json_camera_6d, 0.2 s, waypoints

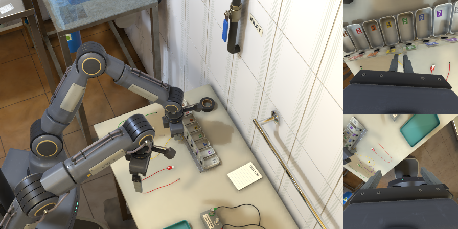R -85 171 1604, 1 58 82, -19 80 -56, 110. L 18 76 1997, 6 57 82, 15 81 -57, 13. Camera 1711, -1 -57 -82
{"right": {"position": [-0.085, 0.171, 1.604], "rotation": [0.981, 0.154, -0.118, -0.194, 0.803, -0.563], "gripper": 0.110}, "left": {"position": [0.018, 0.076, 1.997], "rotation": [0.988, -0.153, 0.035, 0.145, 0.810, -0.568], "gripper": 0.013}}

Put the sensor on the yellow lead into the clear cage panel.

{"right": {"position": [-0.085, 0.171, 1.604], "rotation": [0.981, 0.153, -0.119, -0.194, 0.804, -0.562], "gripper": 0.110}, "left": {"position": [0.018, 0.076, 1.999], "rotation": [0.955, 0.164, -0.248, -0.278, 0.787, -0.550], "gripper": 0.008}}
